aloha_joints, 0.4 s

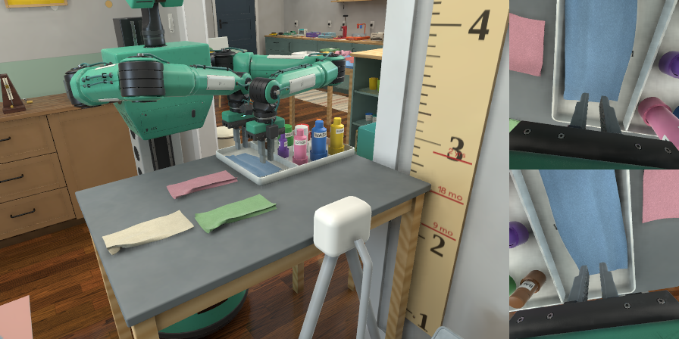R joints 100 -7 -98 109 96 -78 116, 330 156 54, 0 -1 -100, -3 -100 1, 18. L joints 88 44 -90 121 89 -89 -104, 480 155 54, 0 -1 -100, 1 100 -1, 18. Torso joints 514. Base. Camera 1348 -435 489, -77 48 -41, 55 83 -5
[1.544, 0.760, -1.567, 2.104, 1.546, -1.560, -1.812, 0.17, 1.746, -0.122, -1.715, 1.903, 1.684, -1.367, 2.027, 0.16, 0.514, 0.000, 0.000, 0.000]

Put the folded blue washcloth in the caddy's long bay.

[1.517, 0.755, -1.583, 2.100, 1.513, -1.542, -1.810, 0.17, 1.724, -0.122, -1.743, 1.909, 1.653, -1.349, 2.035, 0.16, 0.514, 0.000, 0.000, 0.000]
